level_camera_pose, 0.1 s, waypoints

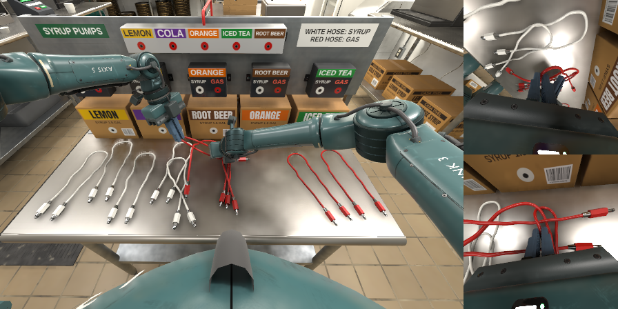R -38 494 487, -25 78 58, 96 11 27, 5. L -165 383 451, 25 96 -13, 50 -1 87, 5. Base. Head 0 46. Camera 520, 0 72 70, 100 0 0
R491623372475578558596511527005 L459596363525596487550499587005 B500500500 E500500

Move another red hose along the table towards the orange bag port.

R491623372477578558596510525006 L458593363525596486550499587006 E495496
